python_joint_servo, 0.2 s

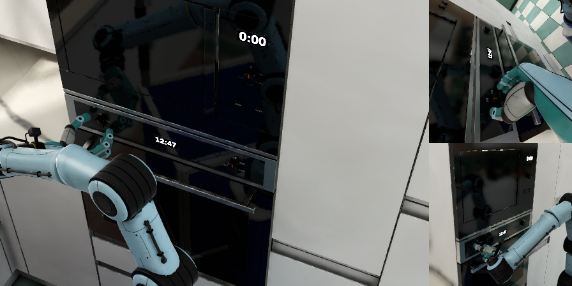R joints -123 3 10 106 -64 99 -121, 221 503 1095, 71 71 0, 61 -61 -50, 50, tips 18 22 148, 25 90 149, 5 89 149, -15 91 145, -33 93 130. Camera 25 -856 2391, 25 66 -71, 93 -36 0
arm.servo_j([-2.144, 0.057, 0.171, 1.853, -1.121, 1.724, -2.113])
arm.gripper.move(0.050)
arm.move_thumb(0.018, 0.022, 0.148)
arm.move_index(0.025, 0.090, 0.149)
arm.move_middle(0.005, 0.089, 0.149)
arm.move_ring(-0.015, 0.091, 0.145)
arm.move_little(-0.033, 0.093, 0.130)

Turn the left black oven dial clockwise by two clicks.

arm.servo_j([-2.139, 0.060, 0.169, 1.848, -1.125, 1.722, -2.118])
arm.gripper.move(0.036)
arm.move_thumb(0.018, 0.031, 0.148)
arm.move_index(0.025, 0.083, 0.149)
arm.move_middle(0.005, 0.082, 0.149)
arm.move_ring(-0.015, 0.083, 0.145)
arm.move_little(-0.033, 0.086, 0.130)
